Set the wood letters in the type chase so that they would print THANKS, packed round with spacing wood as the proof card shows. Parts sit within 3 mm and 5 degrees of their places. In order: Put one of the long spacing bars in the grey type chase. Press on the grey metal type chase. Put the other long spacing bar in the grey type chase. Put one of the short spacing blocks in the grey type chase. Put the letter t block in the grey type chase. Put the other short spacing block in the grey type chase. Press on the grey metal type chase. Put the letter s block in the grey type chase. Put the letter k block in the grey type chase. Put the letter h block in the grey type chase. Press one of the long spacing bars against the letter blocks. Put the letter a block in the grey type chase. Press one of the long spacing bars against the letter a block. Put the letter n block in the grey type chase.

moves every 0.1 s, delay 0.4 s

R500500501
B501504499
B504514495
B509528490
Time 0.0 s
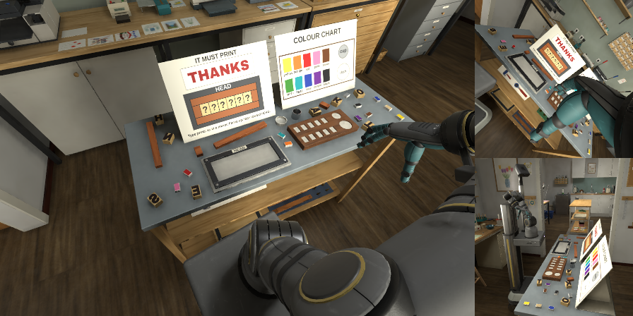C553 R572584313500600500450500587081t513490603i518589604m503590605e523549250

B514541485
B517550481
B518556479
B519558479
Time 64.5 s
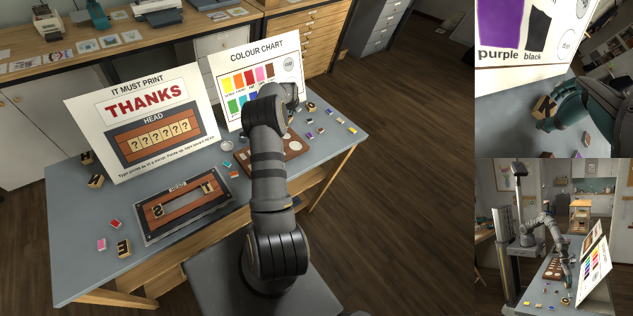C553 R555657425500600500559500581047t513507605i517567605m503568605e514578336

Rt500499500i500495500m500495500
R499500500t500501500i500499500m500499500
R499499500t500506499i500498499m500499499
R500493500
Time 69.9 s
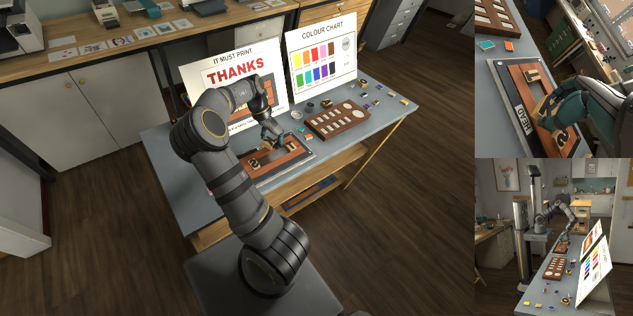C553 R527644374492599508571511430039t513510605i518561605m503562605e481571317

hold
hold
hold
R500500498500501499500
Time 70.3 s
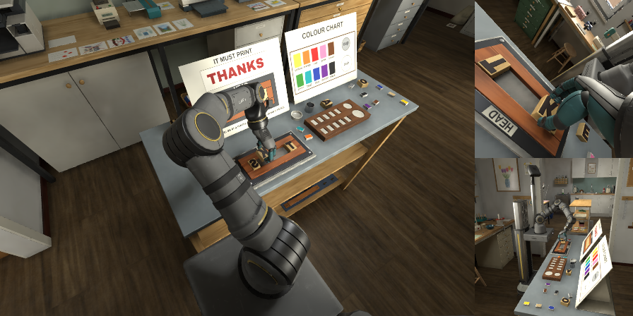C553 R524648366494599511551512415039t513510605i518561605m503562605e480571316

R500500496501502497500
R499504496501502497500
R499508498
R500510500
R501509500
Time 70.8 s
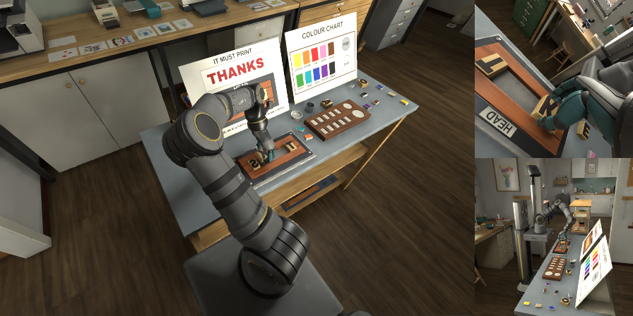C553 R523648366495599511549512414039t513510605i518561605m503562605e479571315

R502506499
R501504498499500499500
R500502500495500496500
R498503503490500494500
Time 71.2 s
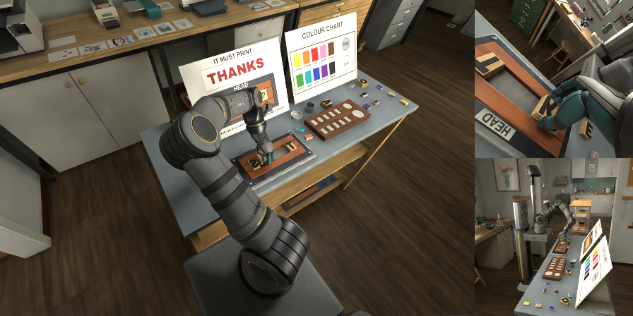C553 R523650365497599512548512413039t513510605i518561605m503562605e479572315

R497505503490500494500
R498507502494500497500
R497506499
R497503498
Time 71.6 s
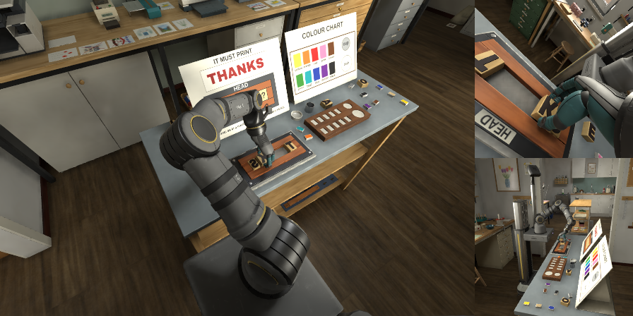C553 R523652365500600509549508413039t513510605i518561605m503562605e478575317

R497501498
hold
hold
hold
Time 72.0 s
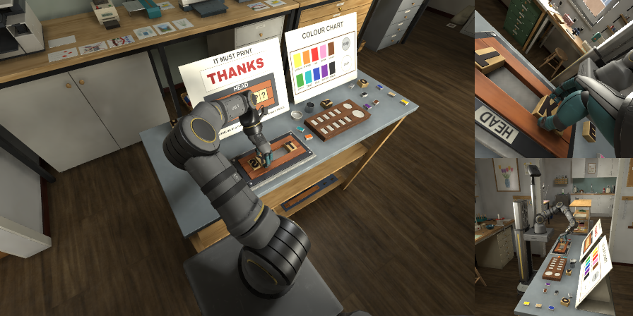C553 R523654365503600501549499413039t513510605i518561605m503562605e477578319

R500499500t500503500i500498500m500499500
Rt499500500i499500500m500499500
Rt500499500i500501500m500501500
R500498500t500498500i500502500m500502500
R500496500t500498500i500503500m500503500
R500493500t500497500i500503500m500503500
R500488500t500493500i500511500m500510500
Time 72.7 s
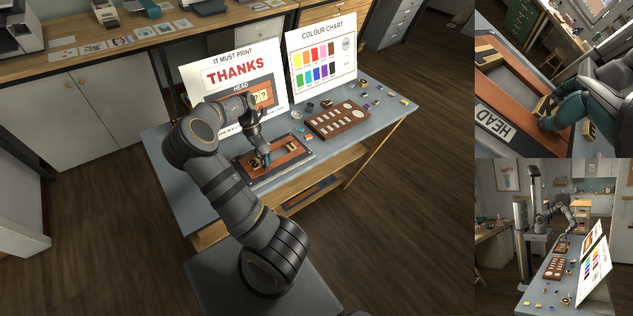C553 R522654365503600501549500413040t513509605i517562606m503562605e477578319

R498483501500498500500i500511500m500511500
R488478504500487500500t500497500
R477478507500475500500m500504500
R464483509500462500500t500501500
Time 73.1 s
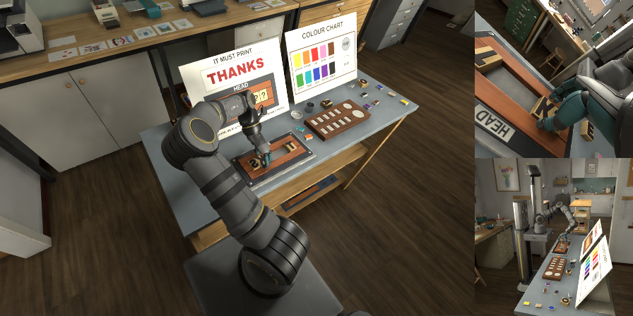C553 R522652365503600501549500413048t513506605i517566606m503566605e477577318

R457491511500454500500
R453497512500450501500e485491463
R452499512499449500500
R452499513499449500500
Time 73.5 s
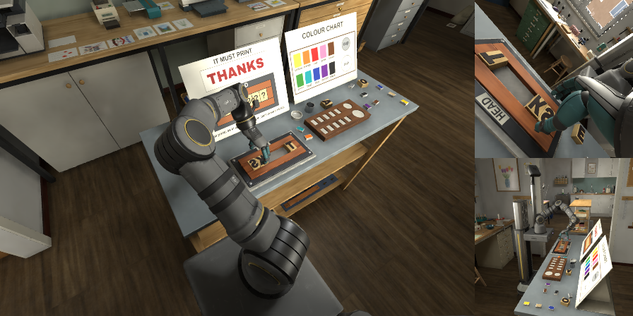C553 R515645366503600502569500428060t513503605i517575606m503575605e475572311

R452500513500448500500
R452500513500449501500
R452500512500449500500
R452499513500449500500
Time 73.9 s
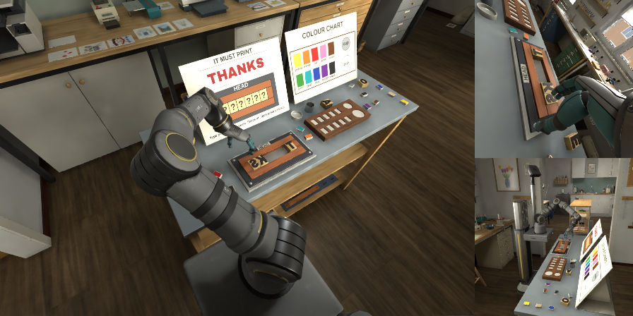C553 R498644371501600502598499481059t513503605i517575606m503575605e470569299

R452499513500449500500
R452499513500449500500
R453500513500449500500
R453500513500449500500
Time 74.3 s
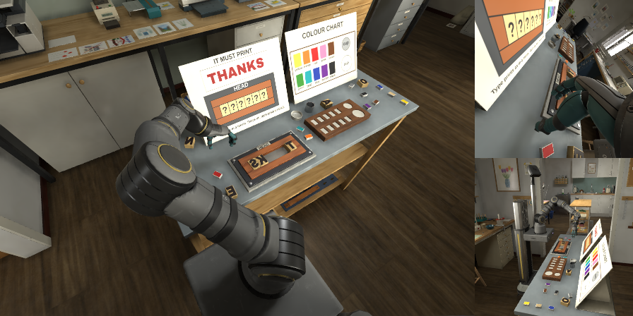C553 R481644375500600502590499543059t513503605i517575606m503575605e471564290

R453499513500449500500
R453499514500449500500
R453499516500449500500
R453500525500450500500
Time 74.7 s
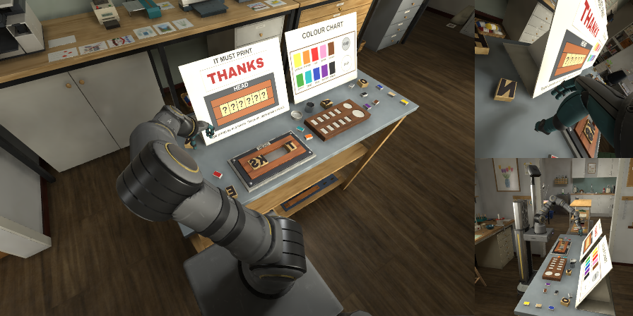C553 R464644380499600501548500588059t513503605i517575606m503575605e475560289

R454499536500454500500
R462498554500465501500
R471499567500478502500
R483508570500489502500
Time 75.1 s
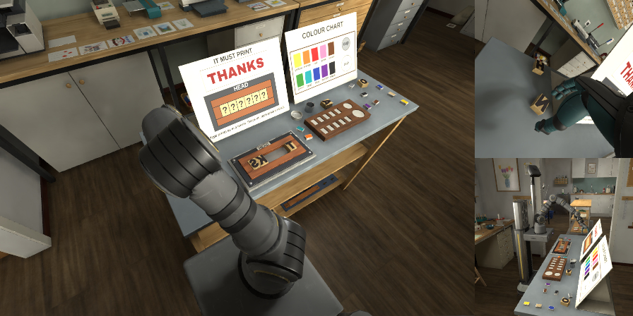C553 R447644385501600500488500599059t513503605i517575606m503575605e483557299

R490518562
R496524542
R499523522
R502516509
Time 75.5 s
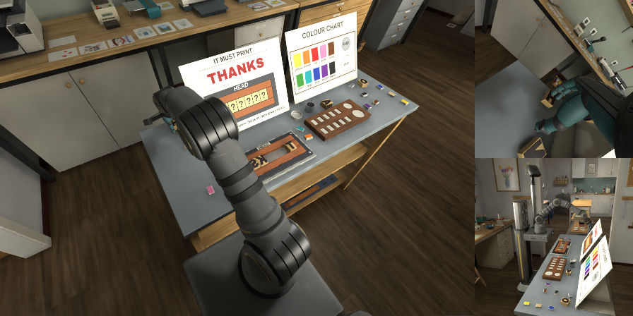C553 R435644405501600501455500589059t513503605i517575606m503575605e487569320

R502508503500501501500
hold
R501500500
hold
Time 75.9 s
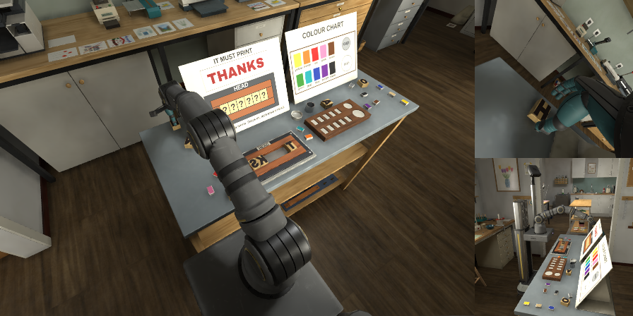C553 R434652416500600500454500589059t513503605i517575606m503575605e486582329

R501500500t500501500i500499500m500497500
R501504501500499500500t500504500i500497500m500495500
R501508502
R500512502500498500500i500497500m500495500
R500513501t500503500i500497500m500495500
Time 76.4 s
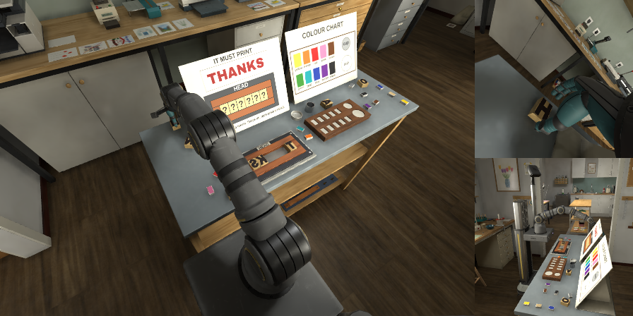C553 R434652416500600500455499589059t513503605i517575606m503575605e486583329

R500510500t500503500i500497500m500495500
R501507500t500504500i500496500m500495500
Ri500496500m500495500
Rt500504500i500496500m500494500
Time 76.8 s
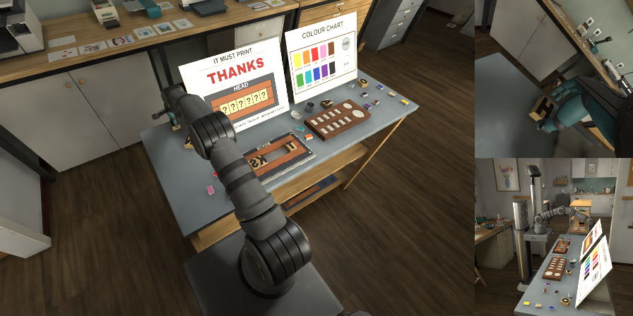C553 R434655417500600500453499589051t513507605i517572606m503569605e487585330

Rt500504500i500495500m500494500
Rt500499500i500495500m500499500
Ri500494500
R500499500i500494499
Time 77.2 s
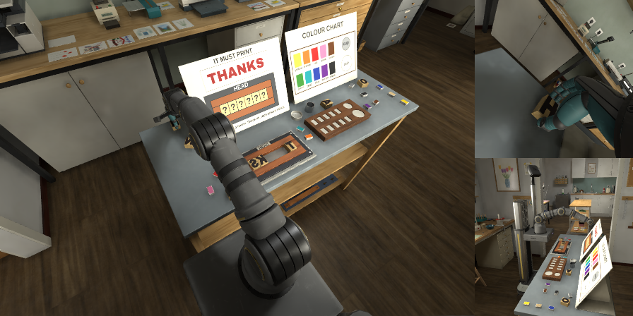C553 R434658417500600500453499588043t513510605i517567606m503563606e487586331

R500492500t500501500i500498500m500499500
R501484498t500507499i500497499m500497499
R507471489t500509499
R514463477i500497499m500497499
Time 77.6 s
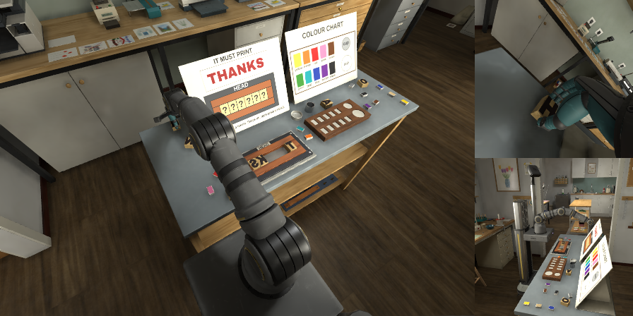C553 R434658417500600500453499588040t513509605i517562606m503562606e486586331

R525466460i500496499
R534477445499501500500
R543489437499505500500t501506500
R549496436499511499500
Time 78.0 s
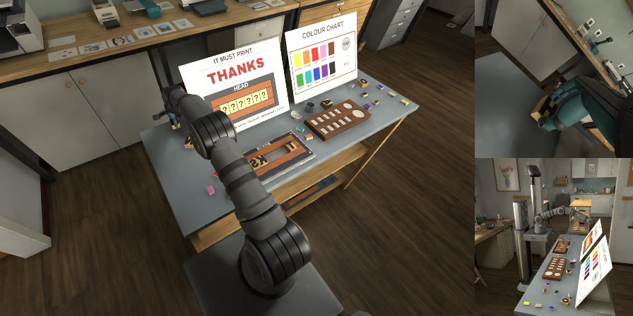C553 R435652414500600501453499588038t513510604i517562605m503561605e488577327

R554500445498521499500
R558501458497532499500
R558501474497542500500
R555499486497548500500
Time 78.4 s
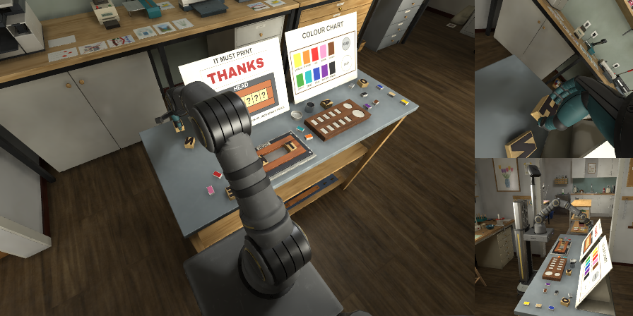C553 R446644396499600501456499590038t513510604i517561605m503561605e495557312

R553498495498551500500
R552498499498551499500
R552499500498551499500
R551499500498551500500
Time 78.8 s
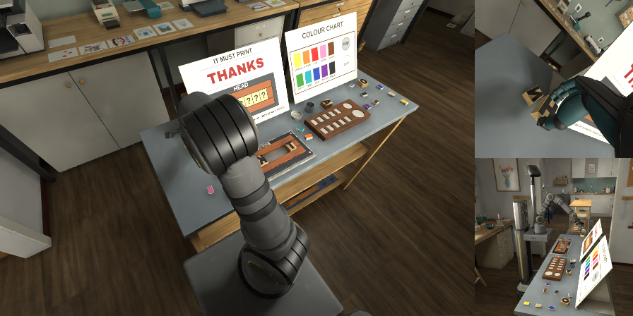C553 R466645382499600498493502600038t513510605i517561605m503561605e491551296

R551499499499552500500
R551499499499552501500
R551499499499551501500
R551500499499550501500
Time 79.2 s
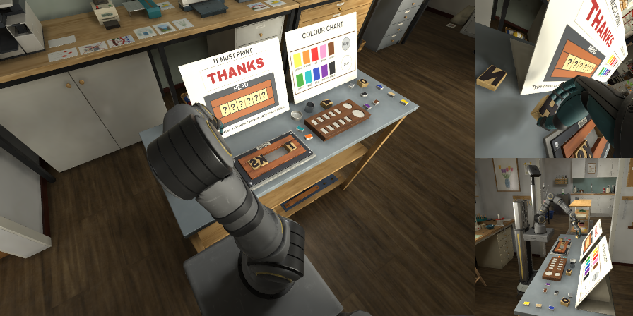C553 R484644381497600496552505586038t513510605i517561605m503561605e482555293

R551500498499550501500
R551500498499550502500
R551500498500550502500
R551500498500550502500
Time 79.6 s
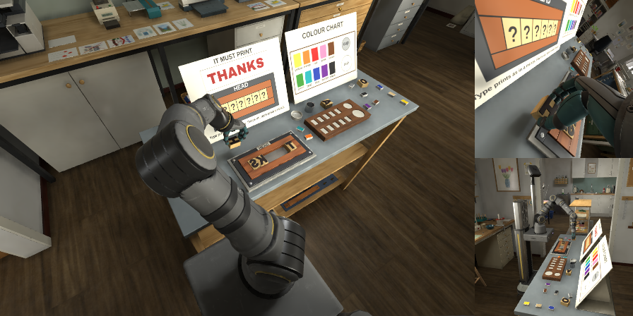C553 R502644380493600498592507539038t513510605i517561605m503561605e478561299

R551501497500550501500
R550501497500549501500
R546503498501546501500
R541505498501541501500t499506500i500496500
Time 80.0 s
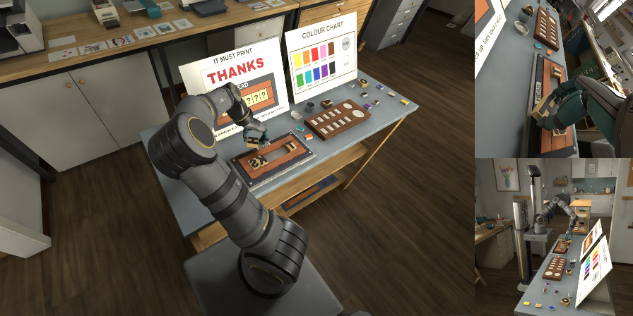C553 R520644379491600502597510479038t513510605i517561605m503561605e480568312

R530508499501530501500
R519510499500519501500
R509507499
R503503499500503500500
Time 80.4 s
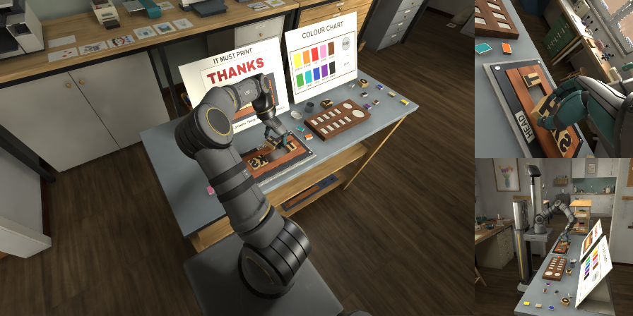C553 R537645378492599508569511428038t513510605i517561605m503561605e488574325

R501501500
hold
hold
R501499498501499501500
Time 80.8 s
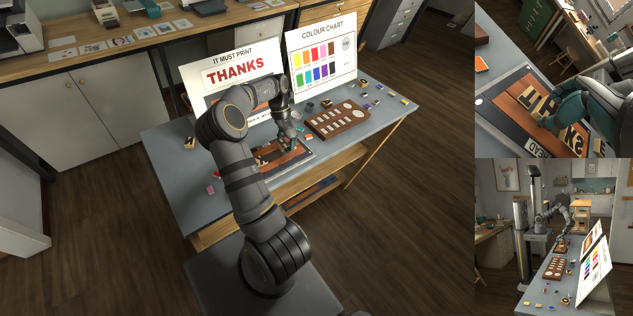C553 R543648378493599510550512414038t512510605i518561606m503561605e492577329

R502499496502498502500t501507499
R502503496
R501507498
R500509500500499500500
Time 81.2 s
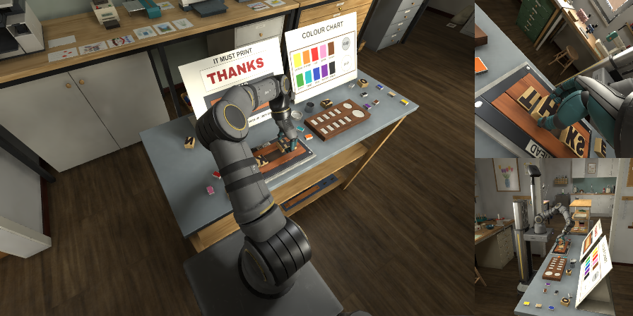C553 R543648378494599510550512414038t512510605i518561606m503561605e492577329

R500508500
R501506499
R502504498499500500500
R500503500494500497500
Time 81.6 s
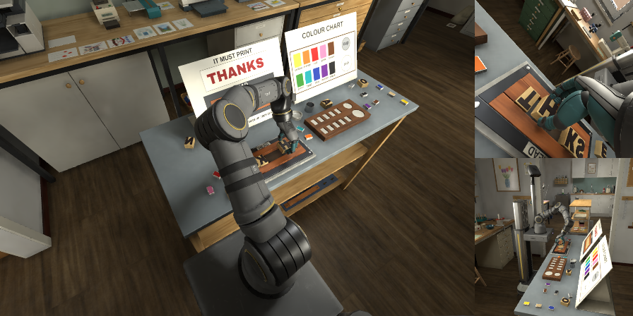C553 R544649377492599512552514416038t513510604i518561606m503561605e492576329

R498503503489500494500
R498505504490500494500
R501507503
R503505503
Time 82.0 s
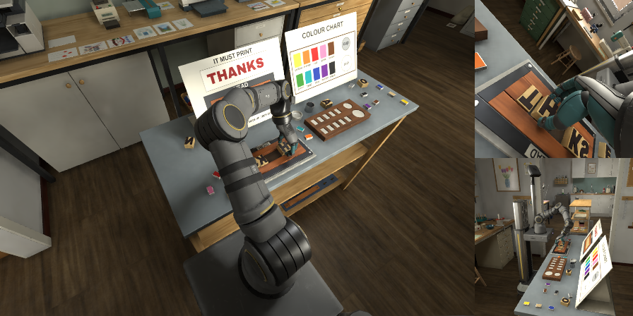C553 R544652377492599511552514416038t513510604i518561606m503561605e492578330

R504503503
hold
hold
hold
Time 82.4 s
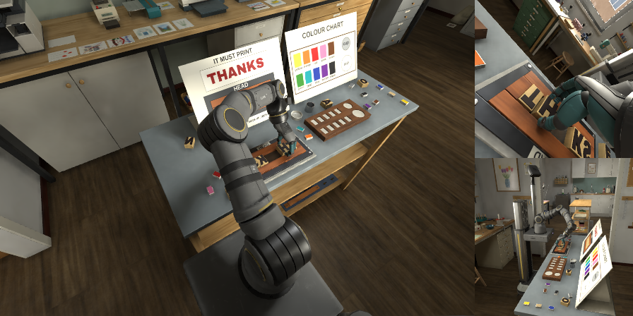C553 R544653377498600501553502415038t513510604i518561606m503561605e492583333

R501499500t501505500i500497500m500498500
Rt500502500i500499500m500499500
Rt500499500i500501500m500501500
R500499500t500499500i500501500m500501500
R500497500t500498500i500502500m500502500
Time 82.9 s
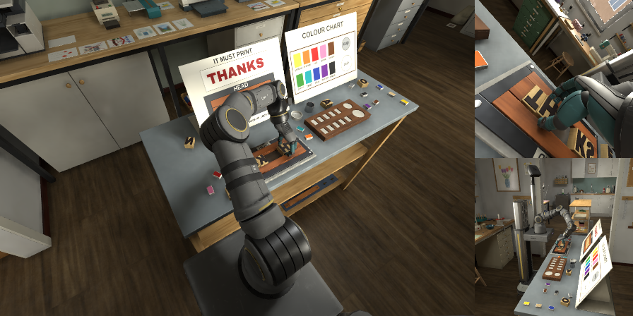C553 R545654378498600501553502415038t512510604i517561606m503561605e493583333

R500493500t500497500i500503500m500503500
R500487500t500495500i500507500m500508500
R501482503500498500500t501492500i500512500m500512500
R505478514500487500500t501495500
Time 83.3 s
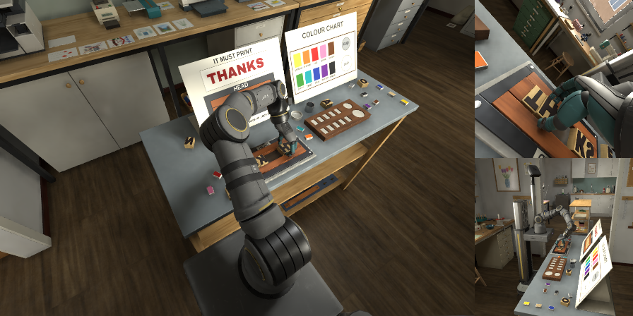C553 R545654378498600501553502415041t512508604i518562606m503562606e493583333

R510478528500474499500t501499500
R514484542500462499500
R517491550500454499500t500502500
R518496554500450499500
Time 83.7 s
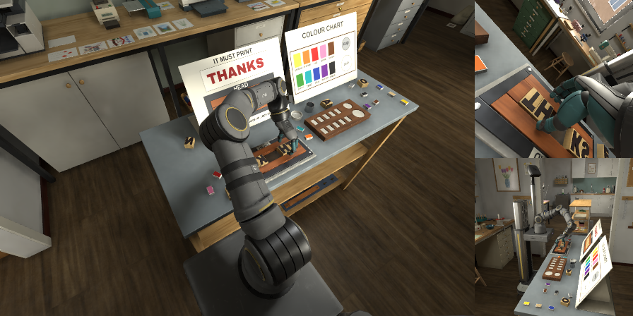C553 R545649378498600501554502416056t512503605i518571606m503571606e493581332

R518498555500449499500
R518498555501448499500
R518499554501449499500
R517498551502452499500
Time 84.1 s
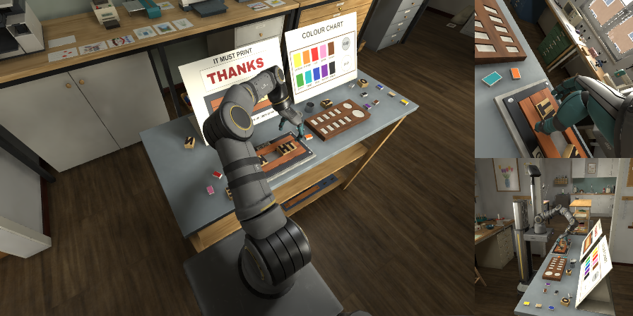C553 R550644393498600500586502448059t513503604i518575606m503575606e496581334

R516499546502456499500
R512499536502466500500
R508499525502477500500
R504499514501488500500
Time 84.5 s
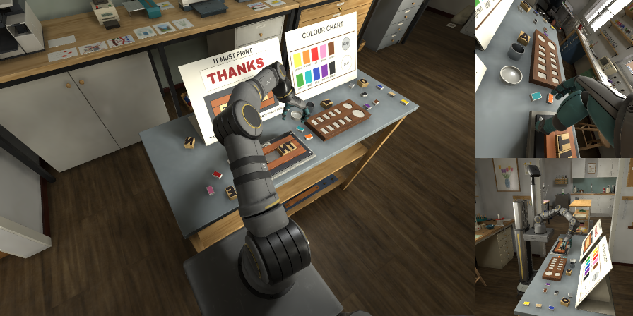C553 R556643411499600499600501507059t513503604i518575606m503575606e503582336

hold
hold
hold
hold
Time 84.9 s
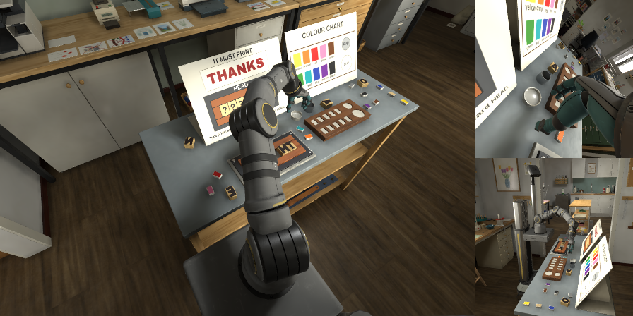C553 R560643423500600500590500544059t513504605i518575606m503575606e510582337

B500497500
B500487500
B500472500
B500458500
B500448500
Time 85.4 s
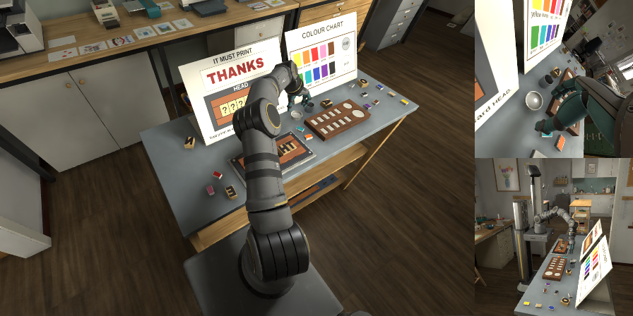C553 R561643424500600500589500547059t513504605i518575606m503575606e511582338

B500442500
B500439500
B500441500
B500446501
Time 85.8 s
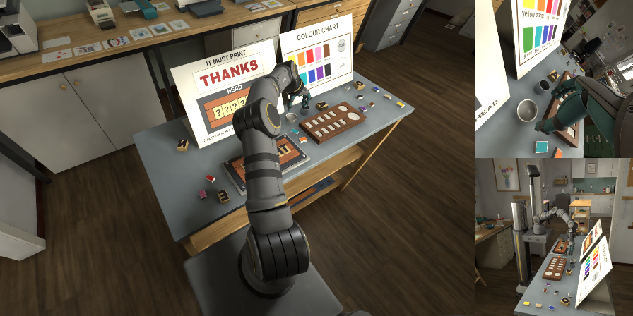C553 R561643424500600500589500546059t513504605i518575606m503575606e514582339

B500455501
B500467500
B500481500
hold
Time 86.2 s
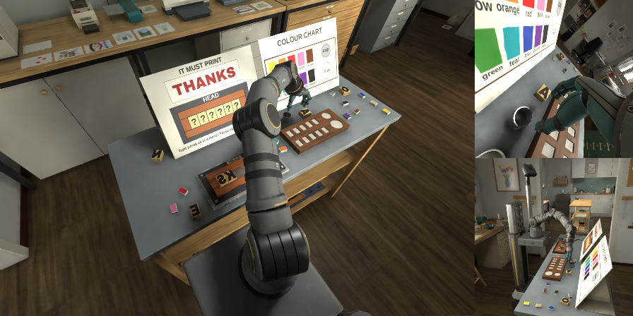C553 R561643424500600500589500546059t513504605i518575606m503575606e512582339

hold
hold
hold
hold
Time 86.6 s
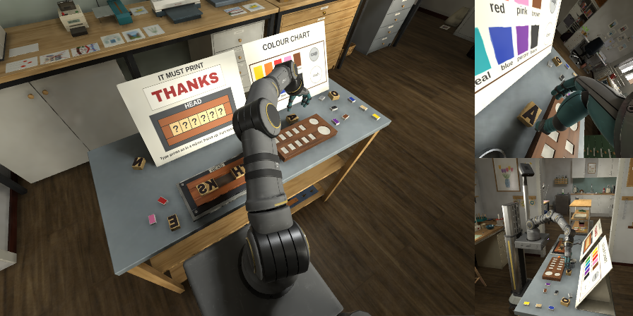C553 R560643424500600500589500546059t513504605i518575606m503575606e510582337

hold
R499509501
R498519501500499500500
R498526501
